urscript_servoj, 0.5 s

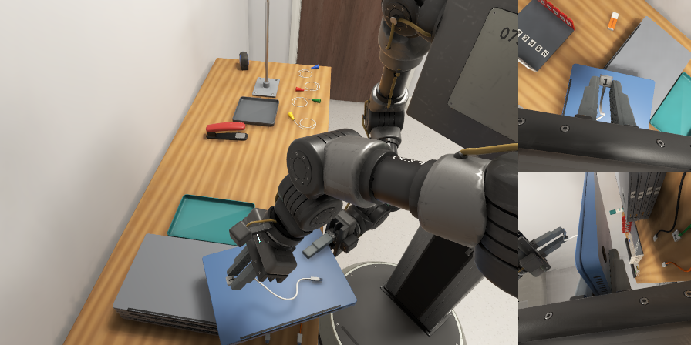R joints -22 14 -47 104 47 12 -87, 378 -147 119, 100 3 0, 0 0 -100, 14. L joints 95 -17 -115 79 -59 -25 -11, 566 -140 242, 54 -17 -82, -31 -95 0, 16. Torso joints 840. Camera 696 115 794, -40 -57 -72, -82 58 0
servoj([-0.3774, 0.2368, -0.8196, 1.8089, 0.8223, 0.2178, -1.5171]) # right
rq_move(223) # right
servoj([1.6529, -0.2993, -2.0001, 1.3842, -1.0249, -0.4384, -0.2002]) # left
rq_move(219) # left
set_torso([0.840])

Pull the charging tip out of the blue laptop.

servoj([-0.3737, 0.2313, -0.8209, 1.7728, 0.8240, 0.2685, -1.4992]) # right
rq_move(255) # right
servoj([1.4248, -0.2909, -2.0015, 1.2409, -0.9441, -0.5888, -0.3821]) # left
rq_move(255) # left
set_torso([0.841])
